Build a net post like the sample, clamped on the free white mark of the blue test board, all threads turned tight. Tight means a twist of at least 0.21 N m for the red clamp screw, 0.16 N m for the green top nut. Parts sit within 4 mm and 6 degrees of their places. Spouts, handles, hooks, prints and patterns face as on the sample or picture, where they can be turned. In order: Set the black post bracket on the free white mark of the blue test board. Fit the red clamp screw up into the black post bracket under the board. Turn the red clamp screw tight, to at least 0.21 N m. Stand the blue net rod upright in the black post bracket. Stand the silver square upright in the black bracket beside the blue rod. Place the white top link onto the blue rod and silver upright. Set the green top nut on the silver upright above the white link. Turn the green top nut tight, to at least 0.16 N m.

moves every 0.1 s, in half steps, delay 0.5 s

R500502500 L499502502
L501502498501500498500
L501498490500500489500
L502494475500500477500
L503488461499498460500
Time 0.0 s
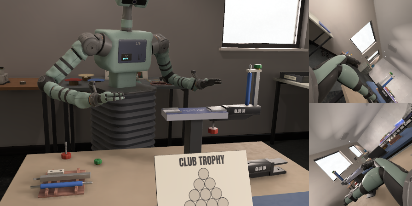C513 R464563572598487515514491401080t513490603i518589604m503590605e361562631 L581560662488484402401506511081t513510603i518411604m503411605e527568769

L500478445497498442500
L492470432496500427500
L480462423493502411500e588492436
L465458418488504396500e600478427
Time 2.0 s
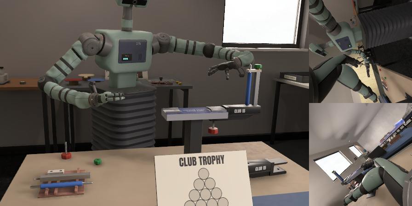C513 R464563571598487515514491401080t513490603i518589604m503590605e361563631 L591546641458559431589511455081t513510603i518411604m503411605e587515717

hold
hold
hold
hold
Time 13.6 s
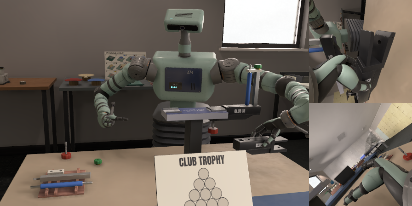C513 R462590563580487441440491421080t513490603i518589604m503590605e425584676 L595588505436574479531500405034t514487604i519440605m503440605e642549562

L464422517
L464422517t501466489i498523492
L462424516
L468432514
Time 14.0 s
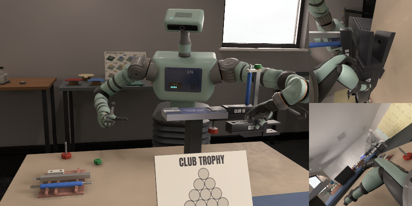C513 R462590563580487441440491421080t513490603i518589604m503590605e425584676 L587572508436574479531500405034t514487604i519440605m503440605e643543562

L472442513
L481458510
L489476507
L496490505
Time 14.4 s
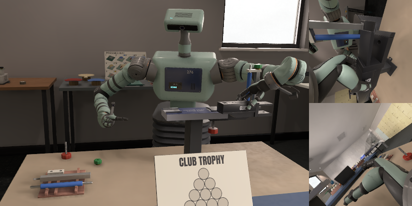C513 R462590563580487441440491421080t513490603i518589604m503590605e425584676 L579555511436574479531500405034t514487604i517440605m503440605e642537561

L499496504
hold
L501498503t500466489m501512496
hold
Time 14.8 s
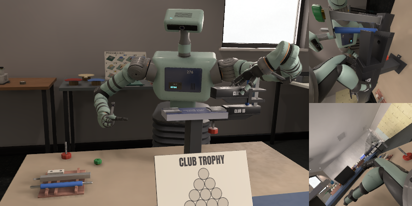C513 R462590563580487441440491421080t513490603i518589604m503590605e425584676 L574545512436574479531500405034t514487604i517440605m503440605e639534559

hold
R501500503 L501498504
R501488503e493484495 L500484506e494486500
R499470504498500499500e487464493 L502466507e492462506
R501456504e489454494 L501452509e488442509
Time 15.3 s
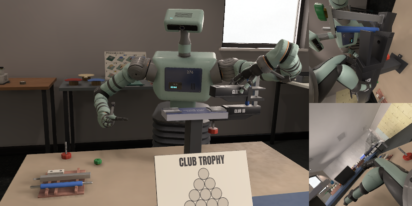C513 R462590563580487441440491421080t513490603i518589604m503590605e425584676 L574545512435573479531500405034t513487604i517440605m503440605e639533559

R501452504e491454495 L501448509e485438507
R499456502e493456495 L501456504e483444507
R500468500e494456494 L501468498e483450505
R500482500e493458489 L499482497e485454505
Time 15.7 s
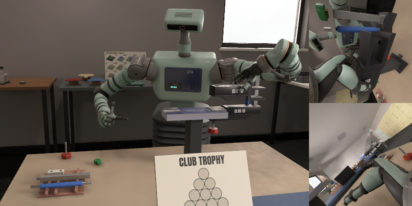C513 R462588563580487441440491421080t513490603i518589604m503590605e423580675 L574542512435573479531500405034t512487604i517441605m504440605e639530560

R500496500502500501500e494474492 L501496498e490474503
R499504502
L501502503
hold
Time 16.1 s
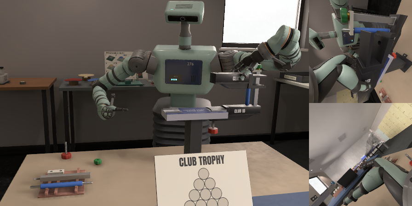C513 R462577563580486441440491421080t513490603i518589604m503590605e422570674 L574532513435573479531500405034t512487604i517441605m504440605e636518562

hold
B500499501
B501493504
B503483511
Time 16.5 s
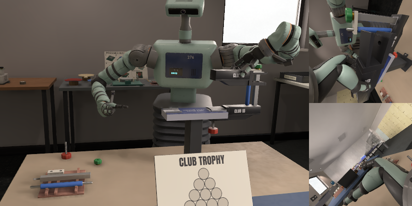C513 R462576563580487441440491421080t513490603i518589604m503590605e421566673 L574531512435573479531500405034t512487604i517441605m504440605e635515562

L493498502500500500500 B506471519
B508460526
B509452531
B511445536
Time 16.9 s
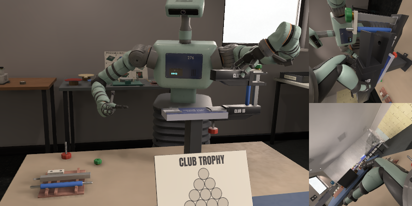C513 R462576563580487441440491420080t513490603i518589604m503590605e420566673 L574531512435573479531500405034t512487604i517441605m504440605e635515563

L502498507 B512440539
B513438541
B513438541
B513439540
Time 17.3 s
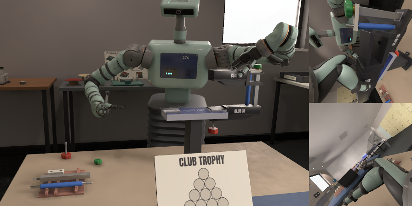C513 R453576557583487446445491417080t513490603i518589604m503590605e402566663 L569531513437573475537501407034t512487604i517441605m504440605e624515569

L492500497 B512444537
B510450532
B508458527
B506468521
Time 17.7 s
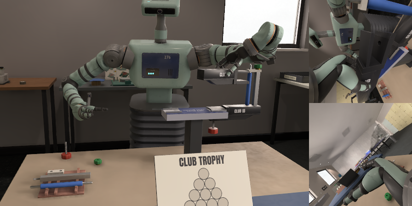C513 R440575545589487457456491411080t513490603i518589604m503590605e375566643 L560530517440573467548500412034t512487604i517441605m504440605e607515577

B504480514
B502491506
hold
hold
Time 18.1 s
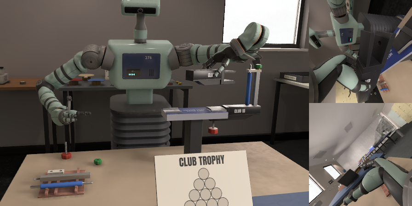C513 R426577532593486467466492406080t513490603i518589604m503590605e354566624 L548530516445574461557500418034t512487604i517441605m504440605e592515583

hold
Lt503466489
hold
hold
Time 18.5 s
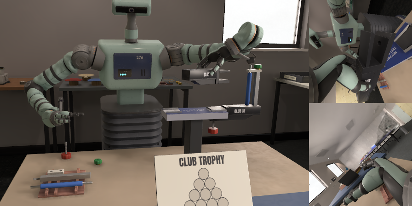C513 R423576527595487470469492405080t513490603i518589604m503590605e349567619 L546531516446573459560500420034t512487604i517441605m504440605e588515584

hold
hold
L490500503500502500500
L474502501501506498500
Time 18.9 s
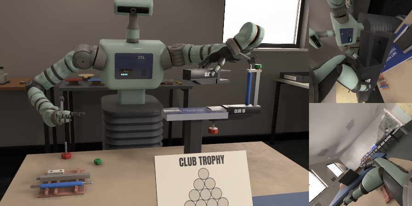C513 R424576528595487470469491405080t513490603i518589604m503590605e349566619 L547531516445573459560500420034t512487604i517441605m504440605e588515584

L452506498499510496500
L432510495500512494500
L416516492500514494500
L407518493500514494500
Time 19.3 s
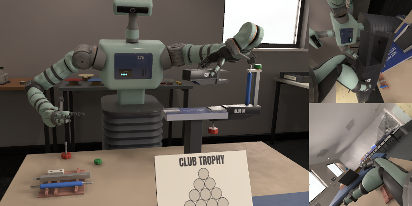C513 R424576528595487470469491405080t513490603i518589604m503590605e349566619 L547531516445573459560500420034t513487604i517441605m504440605e588515583

L403520493499514496500
L404524496501514498500
L406526497501512498500
L408530497499510497500
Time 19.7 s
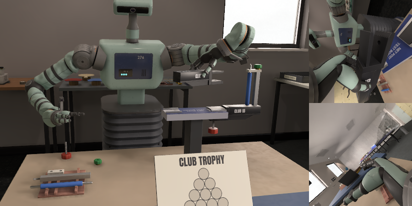C513 R424576528595487470469491405080t513490603i518589604m503590605e349566619 L535533515445575464554499416034t513487604i517441605m504440605e581516577

L409534500499510497500
L410538502500510500500
L414544504500510500500
L420548506499510502500
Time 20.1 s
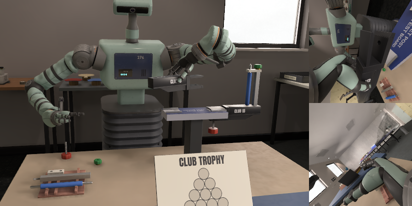C513 R424576528595487470469491405080t513490603i518589604m503590605e349566619 L513538513444578471544498410034t513487604i517441605m504440605e570518568

L426554510499512502500
L437562516499514504500
L464564519500514506500
L489558519500514506500
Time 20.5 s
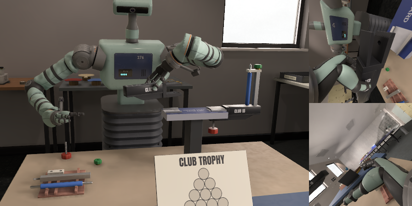C513 R423576528595487470469491405080t513490603i518589604m503590605e349566619 L492547512443578476536498407034t513487604i517441605m504440605e556522561

L510546519500512506500
L524530515501508504500
L524514511
L514504507500502500500
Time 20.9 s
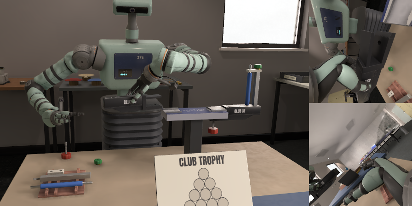C513 R423576528595487470469491405080t513490603i518589604m503590605e349566619 L476560514439577482527498404034t513487604i517441605m504440605e546529559

L509500505
hold
hold
L503498503
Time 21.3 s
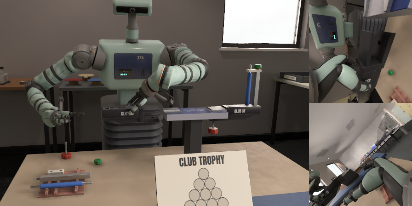C513 R424576528595487470469491405080t513490603i518589604m503590605e349566619 L478568517435575487519500402034t513487604i517441605m504440605e548534560

hold
hold
hold
hold
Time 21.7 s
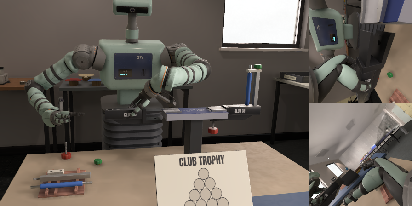C513 R423576528595487470469491405080t513490603i518589604m503590605e349566619 L480569517435575488519500402034t513487604i517441605m504440605e549534560

L505498504
hold
hold
L502498505
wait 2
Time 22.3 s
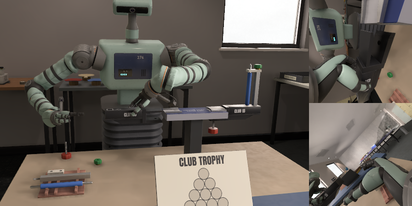C513 R423576528595487470469491405080t513490603i518589604m503590605e349566619 L480569517435575488519500402034t513487604i517441605m504440605e549533560

L505500504
L509500505499502502500
L515498505
L517498506
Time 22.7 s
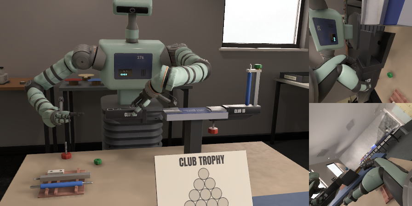C513 R423576528595487470469491405080t513490603i518589604m503590605e349566619 L480568517435575487519500402034t513487604i517441605m504440605e549533560

L519498507
L521500507
L523500508
L527498507
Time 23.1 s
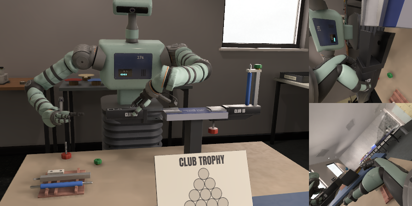C513 R423576528595487470469491405080t513490603i518589604m503590605e349566619 L481569518435575488518500402034t513487604i517441605m504440605e550533561

L531498509
L533498509
L533500509
L533500509
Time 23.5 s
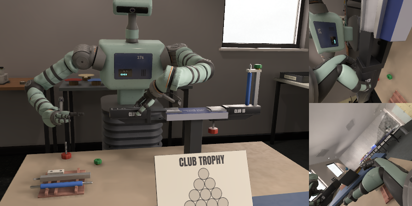C513 R423576528595487470469491405080t513490603i518589604m503590605e349566619 L485569518435575488518500402034t513487604i517441605m504440605e554534562

L529500508
L523500508
L515500505
L509500503
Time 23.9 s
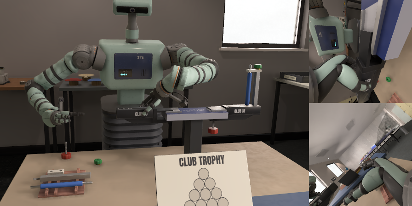C513 R424576528595487470469491405080t513490603i518589604m503590605e349566619 L492568519435575488518500402034t513487604i517441605m504440605e560533564

L505500504t501466489m500512496
hold
L505498504
hold
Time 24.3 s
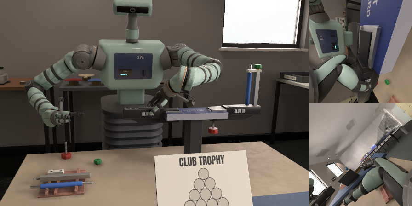C513 R424576528595487470469491405080t513490603i518589604m503590605e349566619 L497569521435575488518500402034t513487604i517441605m504440605e563533565

hold
Re492488487
Re478464465
Re471444445
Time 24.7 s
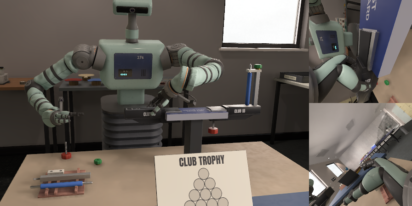C513 R423576528595487470469491405080t513490603i518589604m503590605e349566619 L497569521435575488518500402034t512487604i517441605m504440605e563533565

Re474436436
Re480434429
Re487434430
Re494440432
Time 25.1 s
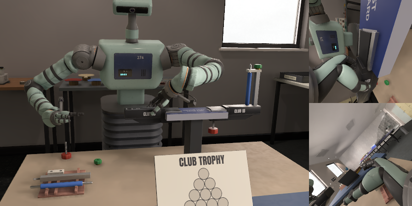C513 R423576528594487470469492405080t513490603i518589604m503590605e347563616 L497569521435575488518500402034t512487604i517441605m503440605e563533565

Re501446437
Re507452439
Re509456444
Re509466457
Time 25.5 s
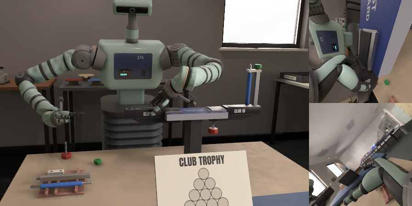C513 R423576528594486470469491405080t513490603i518589604m503590605e343549602 L498569521435575488518500402034t512487604i517441605m503440605e564533565

hold
hold
hold
R497508509501504503500t500504501i500496501m500496500
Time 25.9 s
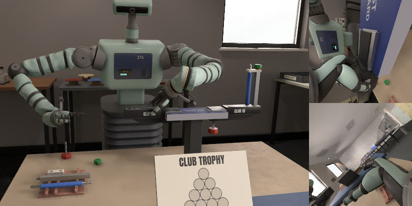C513 R423576527594486470469491405080t513490603i518589604m503590605e344539589 L498569521435575488518500402034t512487604i517441605m503440605e563533565

R488518515502510505500t500510501i500490501m500490500
R481532525504516508500t500511501i500488501m500488500
R472544537505524510500t500506500i500495500m500490500
R463552551504532512500t500504500i500496500m500495500
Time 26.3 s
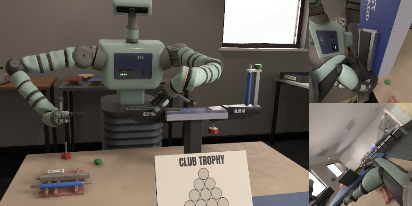C513 R423576528594487470469491405080t513490603i518589604m503590605e344537587 L498569521435575488518500402034t512487604i517441605m503440605e564533565

R460558560505536515500t500504500i500498500m500499500
R459560562509538518500t501519500i500488500m500495500
R461560563510536519500t500501500i500501500m500499500
R465562558516536521500t500514499i500491500m500494500
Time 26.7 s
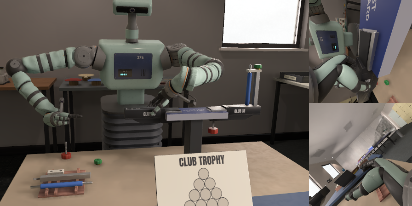C513 R420582531592492461460492409066t513500605i518578606m503579605e343539590 L498569520435575488518500402034t512487604i517441605m503440605e564533565

R468562548520534522500t499493500i500504500m500501500
R476558532522530521500e507526517
R483552517521524518500t500491500 Lt503466490
R494538506517516512500
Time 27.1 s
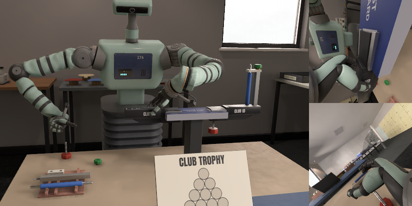C513 R410594543578505437438491422050t513510605i518571606m503574605e342547600 L498569521435575488518500402034t512487604i517441605m503440605e563533565

R500524500510508508500
R503512499505504504500
hold
R502500501
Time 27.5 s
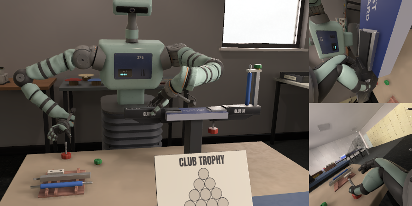C513 R402608551558526423422490438055t512506605i518574606m503574605e344554606 L498569521435575488518500402034t512487604i517441605m503440605e563533565

hold
hold
hold
hold
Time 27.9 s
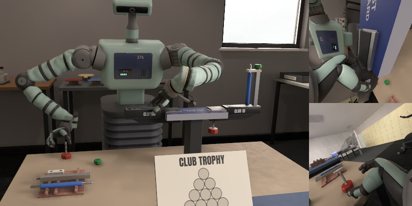C513 R401613551552534422419490442058t513504605i518575606m503575605e345556606 L498569521435575488518500402034t512487605i517441605m503440605e563533565

R503500503
R502500505
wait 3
R506504496
R510510489500498500500
R516516478500496500500
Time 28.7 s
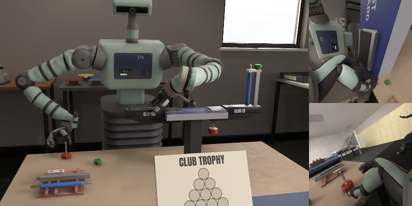C513 R402613551552534422419490442058t513504605i518575606m503575605e345556606 L498569521435575488518500402034t512487605i517441605m503440605e563533565

R521520471500496500500
R524520468500496500500
R521520469t500501500m500497500
R517518476t500503500i500497500m500495500 Lt504465489
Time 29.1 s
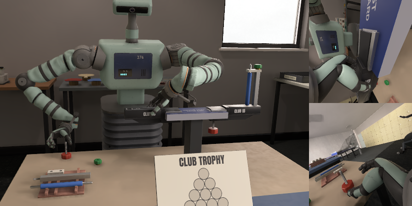C513 R403614549553534422420490441058t513504605i518575606m503575605e345557605 L498569521435575488518500402034t512487605i517441605m503440605e563533565

R515514482
R512510489502498501500t500503500
R508506494t500503500i500497500m500496500
Rt500503500m500495500
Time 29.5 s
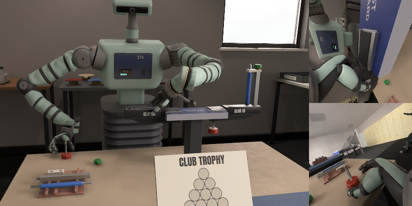C513 R407618542555534423421491439058t513504605i518575606m503574605e348562601 L498569521435575488518500402034t512487605i517441605m503440605e563533565

R502502501t500503500i500497500m500495500
Rt500503500i500497500m500495500
Rt500504500i500496500m499495500
Rt500504500i500495500m499495500
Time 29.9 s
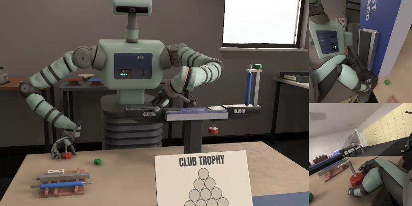C513 R410621539555535424422491439050t513507605i518571606m504569605e350564599 L497569521435575488518500402034t513487605i517441605m503440605e563533565

Rt500504500i500494500m499494500
Rt500504500i500494500
Rt500504499i500493499m499494499
R503498503500500500500t500500499i500498499m499493499
R503494503
